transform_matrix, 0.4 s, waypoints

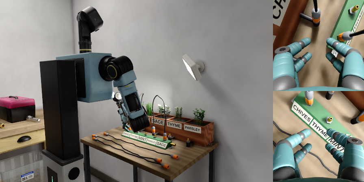R 425 57 893, 45 23 -86, 65 -74 14, 31, tips 19 -23 131, 19 24 131, -19 23 131, -19 -23 131. L 546 201 882, 14 -43 -89, -92 -38 3, 31, tips 18 24 131, 19 -24 131, -19 -23 131, -19 25 132. Base. Camera -537 -909 1305, 72 68 -11, 68 -73 -2
right matrix: 0.604 0.654 0.455 0.425 0.628 -0.742 0.234 0.057 0.490 0.144 -0.859 0.893; gripper: 0.031; thumb: 0.019 -0.023 0.131; index: 0.019 0.024 0.131; middle: -0.019 0.023 0.131; ring: -0.019 -0.023 0.131
left matrix: 0.353 -0.924 0.144 0.546 -0.821 -0.380 -0.425 0.201 0.448 0.031 -0.893 0.882; gripper: 0.031; thumb: 0.018 0.024 0.131; index: 0.019 -0.024 0.131; middle: -0.019 -0.023 0.131; ring: -0.019 0.025 0.132
base: 0.000 0.000 0.000

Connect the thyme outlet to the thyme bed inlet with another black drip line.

right matrix: 0.477 0.854 0.208 0.403 0.878 -0.471 -0.079 -0.091 0.031 0.220 -0.975 0.906
left matrix: 0.212 -0.974 -0.077 0.505 -0.977 -0.212 -0.012 0.245 -0.005 0.078 -0.997 0.901; thumb: 0.018 0.023 0.131; index: 0.019 -0.024 0.132; ring: -0.019 0.024 0.132
